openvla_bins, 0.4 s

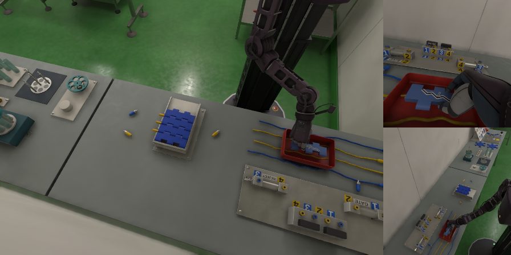R 448 72 809, 43 63 65, -56 75 -36, 11, tips 13 23 104, 12 55 105, 6 38 53, -9 36 47, -18 35 43. Base. Camera 808, -2 -44 -90

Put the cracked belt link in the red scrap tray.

128 134 141 128 128 128 0 128 128 128 128 128 128 128 128 128 128 128 128 128 128 128 128 128 128
